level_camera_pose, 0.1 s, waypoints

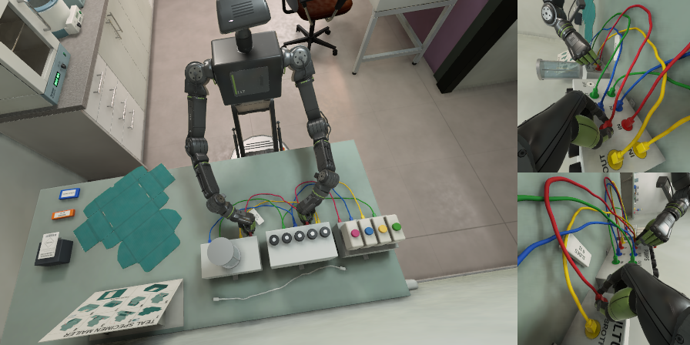R -123 1121 215, 15 73 -66, 98 0 22, 0, tips 16 37 124, 21 58 126, 6 45 62, -10 43 56, -22 42 51. L 135 1066 248, 13 75 -65, 98 -2 17, 0, tips 17 -37 124, 17 -58 126, 6 -45 63, -10 -43 56, -22 -42 51. Base. Camera 1175, -7 91 42, 100 7 0
R469780304515573434598500522000t500500500i500500500m500500500r500500500l500500500 L534766312513575435598498517000t500500500i500500500m500500500r500500500l500500500 B500500500

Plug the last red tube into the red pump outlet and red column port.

R470780303514573433598500520000t502525489i501473487m500500501l501500501 L534766311513574434599498517001t501474489i504528487m500500499l501500500
